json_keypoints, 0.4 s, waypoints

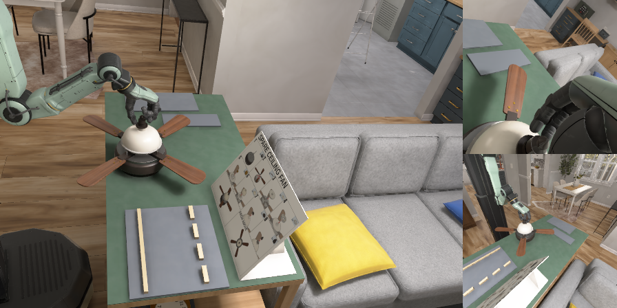R 499 -77 212, 0 -1 -100, 98 21 0, 34, tips 20 29 148, 31 82 150, 8 83 150, -13 48 79. Base. Camera 172 -1248 1014, 43 68 -60, 89 -42 16
{"arm": {"points": [499.3, -75.8, 332.1, 472.3, -82.7, 212.2, 525.5, -71.1, 211.9], "thumb": [19.6, 29.1, 148.4], "index": [31.1, 82.3, 149.8], "middle": [8.4, 83.1, 150.1], "ring": [-13.2, 48.3, 79.2]}, "base": [0.0, 0.0, 0.000]}

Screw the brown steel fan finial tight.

{"arm": {"points": [499.9, -77.2, 332.4, 481.1, -97.6, 212.5, 518.1, -57.9, 212.3], "thumb": [19.7, 28.6, 148.3], "index": [31.1, 82.8, 149.8], "middle": [8.4, 83.0, 150.1], "ring": [-13.3, 49.2, 78.4]}, "base": [0.1, 0.0, 0.000]}
